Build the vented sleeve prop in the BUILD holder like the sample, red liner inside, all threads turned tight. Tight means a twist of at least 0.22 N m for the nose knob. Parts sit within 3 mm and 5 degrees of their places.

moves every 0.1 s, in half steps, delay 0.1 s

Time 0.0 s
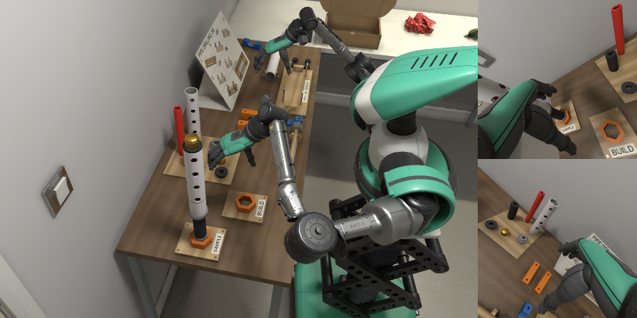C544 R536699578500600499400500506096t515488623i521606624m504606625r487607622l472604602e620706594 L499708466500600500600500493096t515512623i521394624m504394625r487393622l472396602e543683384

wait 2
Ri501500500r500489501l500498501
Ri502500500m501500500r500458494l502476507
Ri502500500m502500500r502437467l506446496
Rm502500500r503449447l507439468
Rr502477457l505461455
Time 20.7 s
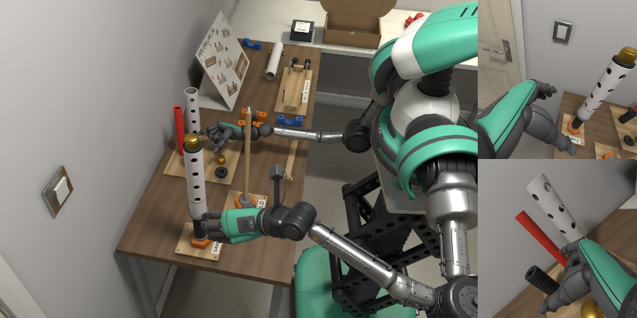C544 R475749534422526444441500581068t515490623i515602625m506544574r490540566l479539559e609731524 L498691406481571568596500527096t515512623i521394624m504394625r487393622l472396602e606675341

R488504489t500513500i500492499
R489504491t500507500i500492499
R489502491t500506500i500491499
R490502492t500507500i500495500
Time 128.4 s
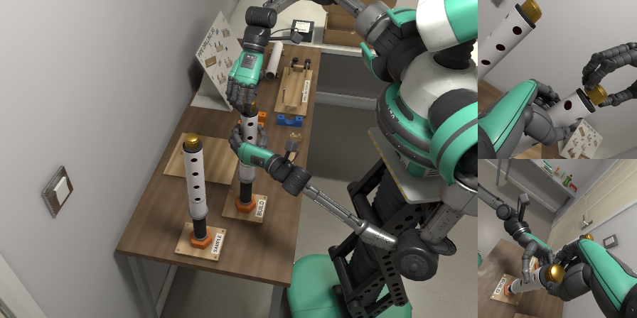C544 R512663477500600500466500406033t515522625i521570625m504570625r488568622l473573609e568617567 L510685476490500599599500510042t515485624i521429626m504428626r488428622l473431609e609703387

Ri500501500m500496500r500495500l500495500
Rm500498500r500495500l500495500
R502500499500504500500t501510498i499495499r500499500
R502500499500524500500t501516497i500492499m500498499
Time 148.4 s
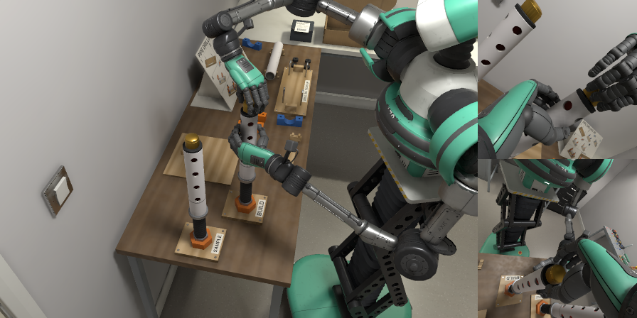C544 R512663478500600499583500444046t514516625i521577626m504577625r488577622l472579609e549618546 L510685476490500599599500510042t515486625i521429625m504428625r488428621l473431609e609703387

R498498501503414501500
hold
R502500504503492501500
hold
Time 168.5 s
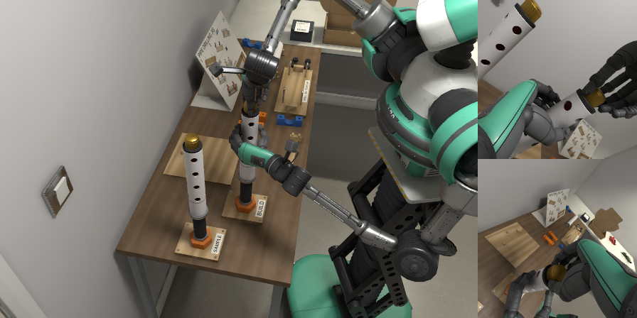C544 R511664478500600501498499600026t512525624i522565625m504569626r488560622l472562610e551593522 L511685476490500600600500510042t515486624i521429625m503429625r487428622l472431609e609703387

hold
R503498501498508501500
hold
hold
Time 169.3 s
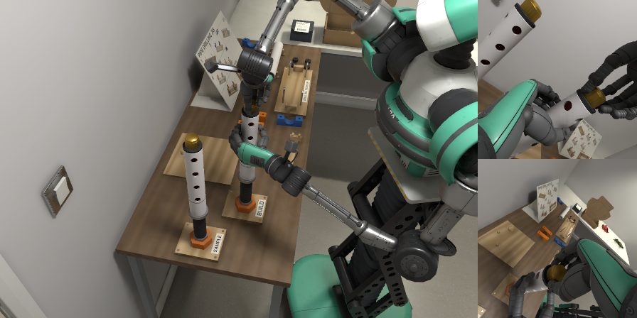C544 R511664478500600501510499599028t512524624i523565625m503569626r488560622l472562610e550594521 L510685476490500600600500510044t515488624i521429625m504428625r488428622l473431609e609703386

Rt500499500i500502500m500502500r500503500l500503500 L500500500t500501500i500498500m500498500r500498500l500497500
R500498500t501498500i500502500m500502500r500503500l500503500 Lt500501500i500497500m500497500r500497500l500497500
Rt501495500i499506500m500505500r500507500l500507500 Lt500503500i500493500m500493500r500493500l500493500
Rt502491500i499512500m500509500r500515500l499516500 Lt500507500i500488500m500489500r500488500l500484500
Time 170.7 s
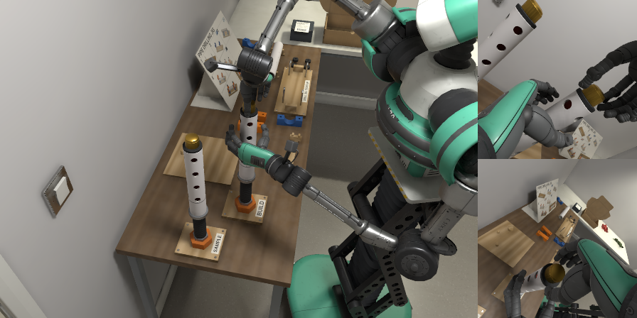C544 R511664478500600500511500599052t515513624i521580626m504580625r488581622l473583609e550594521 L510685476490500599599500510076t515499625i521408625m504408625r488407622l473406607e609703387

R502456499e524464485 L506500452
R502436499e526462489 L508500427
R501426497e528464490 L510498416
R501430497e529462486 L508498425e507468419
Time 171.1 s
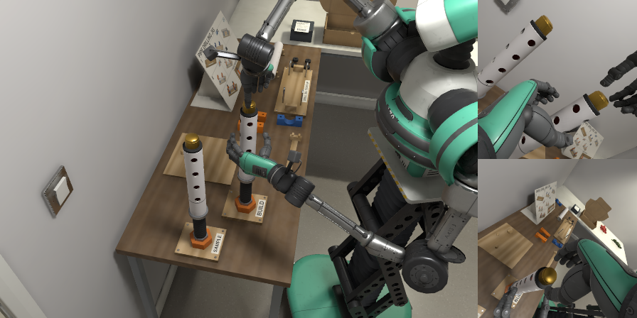C544 R511655478500600500511500599052t515513624i521580626m504580625r488581622l473583609e554588520 L512686465489500599599500511076t515499625i521408625m504408625r488407622l473406607e611702379

R502450499e523472488 L506500443
R501472502 L502500469
R499490503
hold
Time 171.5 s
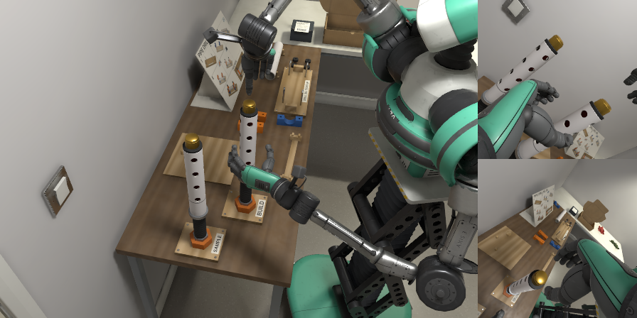C544 R511646477500600501511500599052t515513624i521580626m504580625r488581622l473583609e559583518 L513685455489500599599500511076t515499625i521408625m504408625r488407622l473406607e613696366

L501498502
R500500500
hold
hold
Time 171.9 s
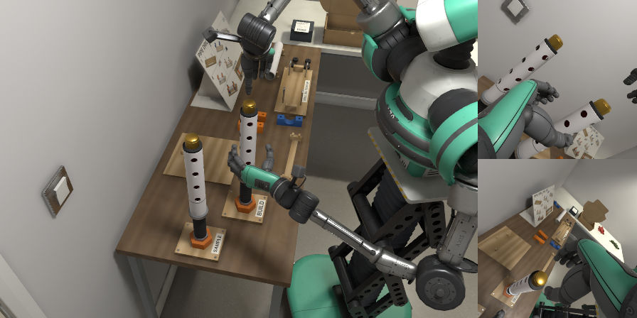C544 R511646478500600500511500599052t515513624i521580626m504580625r488581622l473583609e559583518 L513685455490500599599500510076t515499625i521408625m504408625r488407622l473406607e613696366

hold
L498502501
hold
hold
hold
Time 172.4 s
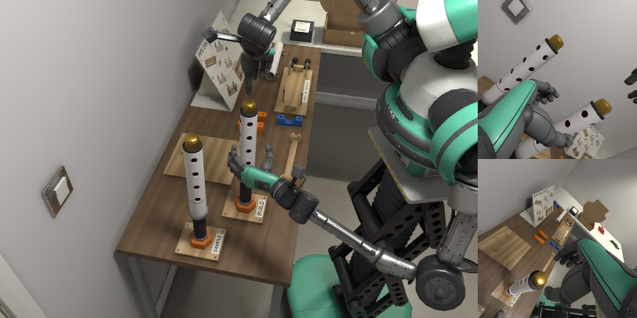C544 R511646478500600500511500599052t515513624i521580626m504580625r488581622l473583609e559583518 L512686455489500599599500511076t515499625i521408625m504408625r488407622l473406607e613696366

hold
hold
hold
hold
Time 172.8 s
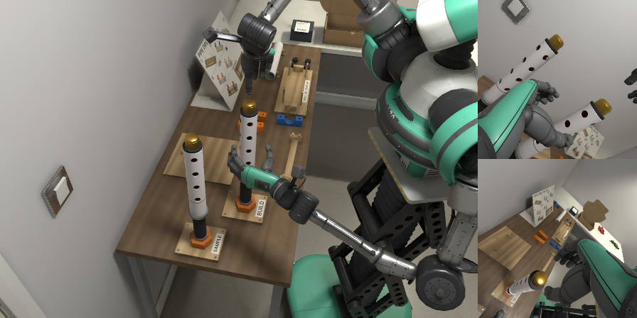C544 R511646478500600500511500599052t515513624i521580626m504580625r488581622l473583609e559583518 L512686455490500599599500510076t515499625i521408625m504408625r488407622l473406607e613696366

hold
hold
hold
hold
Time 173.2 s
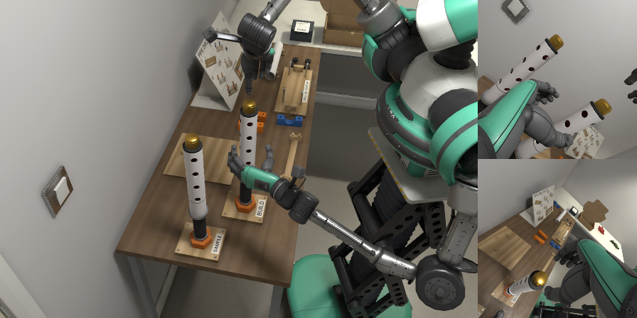C544 R511646478500600500511500599052t515513624i521580626m504580625r488581622l473583609e559583518 L512686455490500599599500510076t515499625i521408625m504408625r488407622l473406607e613696366

done
